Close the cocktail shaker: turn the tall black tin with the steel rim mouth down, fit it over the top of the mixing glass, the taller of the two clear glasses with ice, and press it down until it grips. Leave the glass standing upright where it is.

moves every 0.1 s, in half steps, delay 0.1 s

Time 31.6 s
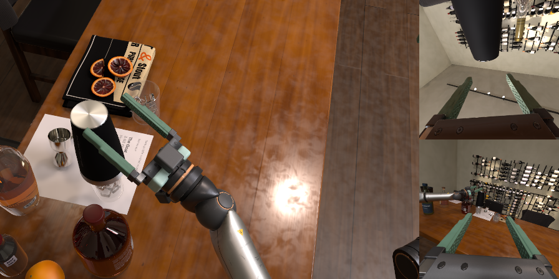C556 R609650403401507493492490599080e699708393 L468647364424466555442500419080e547678270

L529484478
L514492488
hold
hold
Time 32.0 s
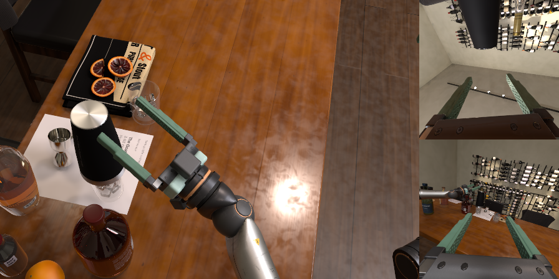C556 R609650403401507493492490599080e699708392 L473644361424466555441500419080e548674263

L500500500
hold
hold
hold
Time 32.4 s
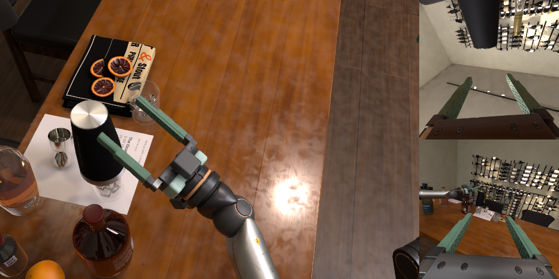C556 R609650403401507493493490599080e699708392 L473644361424465555442501419080e548674263

hold
hold
hold
hold
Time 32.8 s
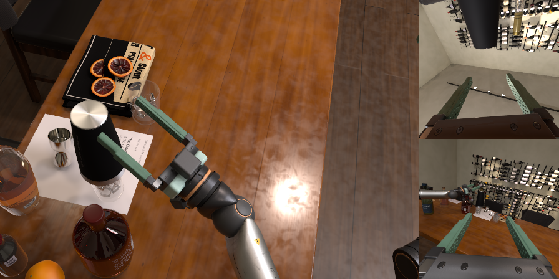C556 R609650403401507493493490599080e699708392 L473644361424465555442501419080e548674263

done
